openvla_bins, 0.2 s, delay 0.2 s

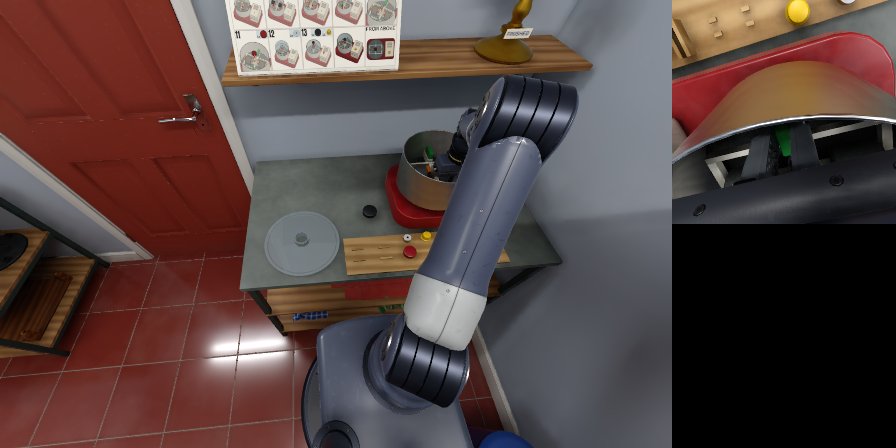R 347 -117 821, 1 56 83, -100 9 -4, 13. Base. Camera 773, 0 -57 -82

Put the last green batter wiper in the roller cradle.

128 128 129 128 128 128 53 128 128 128
